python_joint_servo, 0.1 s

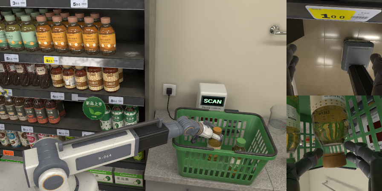R joints 55 85 117 7 -26 -94, 491 -770 172, 54 -67 -51, 80 60 7, 38, tips 0 -28 145, 12 25 146, -12 29 147. L joints 27 104 137 0 -105 63, 532 414 239, 0 0 -100, 0 -100 0, 126, tips 0 75 145, 12 -74 147, -12 -74 147. Torso joints 715. Camera -427 -553 915, 85 13 -52, 15 -99 -1
right.servo_j([0.955, 1.483, 0.117, 0.126, -0.454, -1.638])
right.gripper.move(0.038)
right.move_thumb(0.000, -0.028, 0.145)
right.move_index(0.012, 0.025, 0.146)
right.move_middle(-0.012, 0.029, 0.147)
left.servo_j([0.470, 1.824, 0.137, 0.000, -1.825, 1.100])
left.gripper.move(0.126)
left.move_thumb(0.000, 0.075, 0.145)
left.move_index(0.012, -0.074, 0.147)
left.move_middle(-0.012, -0.074, 0.147)
torso.move(0.715)

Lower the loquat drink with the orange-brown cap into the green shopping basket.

right.servo_j([0.957, 1.484, 0.114, 0.130, -0.456, -1.641])
right.gripper.move(0.061)
right.move_thumb(0.000, -0.039, 0.145)
right.move_index(0.012, 0.039, 0.146)
right.move_middle(-0.012, 0.038, 0.147)
